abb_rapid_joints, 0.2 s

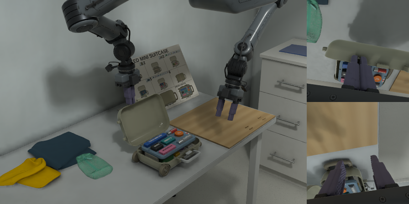R joints 27 54 -105 104 -11 -24 17, 145 -177 119, -1 38 -93, -100 -3 0, 50. L joints 61 27 -99 88 -68 -21 -30, 387 131 222, -8 0 -100, 3 -100 0, 5. Torso joints 688. Base. Camera -732 1076 877, 66 -63 -41, -70 -71 -4
T_ROB_R: MoveAbsJ [26.9,53.7,-105.4,103.8,-11.2,-24.2,17.1], vmax, fine, tool0;
T_ROB_R: g_MoveTo 50.0;
T_ROB_L: MoveAbsJ [60.5,27.4,-99.4,88.0,-67.6,-21.2,-30.0], vmax, fine, tool0;
T_ROB_L: g_MoveTo 5.0;
Set_torso [688.5];
Set_base [0.0,0.0,0.0];

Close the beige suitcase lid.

T_ROB_L: MoveAbsJ [60.2,28.8,-99.4,92.9,-68.8,-23.6,-26.6], vmax, fine, tool0;
T_ROB_L: g_MoveTo 6.7;
Set_base [-0.1,0.0,0.0];
